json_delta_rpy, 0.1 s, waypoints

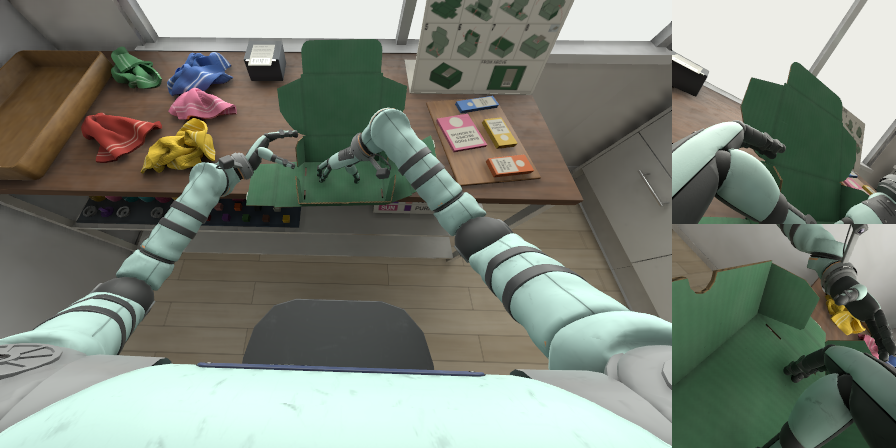R 521 6 773, 1 3 -100, 4 100 3, 81, tips 13 -9 102, 18 88 104, 4 90 105. L 551 124 859, 5 -99 -14, -100 -4 -7, 81, tips 13 11 103, 17 -86 105, 3 -90 105. Base. Head 2 55. Camera 151 1 1294, 41 2 -91, 3 -100 -1

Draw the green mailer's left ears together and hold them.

{"right": {"position": {"x": -0.7, "y": -1.0, "z": -12.7}, "rotation": {"roll": -1.7, "pitch": 0.5, "yaw": 0.1}, "grip": 0.88, "thumb": {"thumb_x": -1.1, "thumb_y": 3.5, "thumb_z": 1.2}, "index": {"index_x": 0.0, "index_y": 0.5, "index_z": -0.1}, "middle": {"middle_x": -0.1, "middle_y": -3.0, "middle_z": 2.2}}, "left": {"position": {"x": 0.5, "y": -18.1, "z": -5.7}, "rotation": {"roll": 0.4, "pitch": 0.5, "yaw": 0.4}, "thumb": {"thumb_x": 0.1, "thumb_y": -0.9, "thumb_z": 0.2}, "index": {"index_x": 0.1, "index_y": -4.0, "index_z": -1.7}, "middle": {"middle_x": 0.4, "middle_y": 0.4, "middle_z": 0.3}}, "base": {"forward": -0.7, "left": -0.4, "turn_left": 0.0}, "head": {"pan": -0.5, "tilt": -0.5}}
